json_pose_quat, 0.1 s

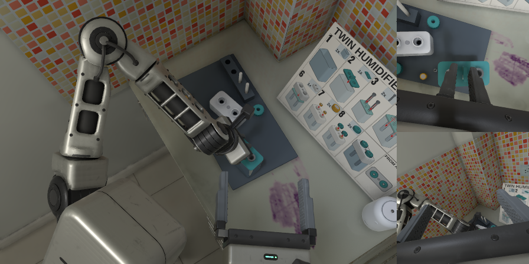R 363 80 544, 40 91 -10, 89 -41 -17, 110. L 433 261 156, 45 7 -89, 15 -99 0, 20. Base. Camera 258 -7 1108, 8 34 -94, 93 -36 -5
{"right": {"position": [0.363, 0.080, 0.544], "rotation": [0.412, -0.655, -0.351, -0.527], "gripper": 0.110}, "left": {"position": [0.433, 0.261, 0.156], "rotation": [0.020, -0.969, -0.074, -0.235], "gripper": 0.020}, "base": [0.000, 0.000, 0.000]}

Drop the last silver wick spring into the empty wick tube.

{"left": {"position": [0.423, 0.285, 0.157], "rotation": [0.001, -0.972, 0.003, -0.236]}}
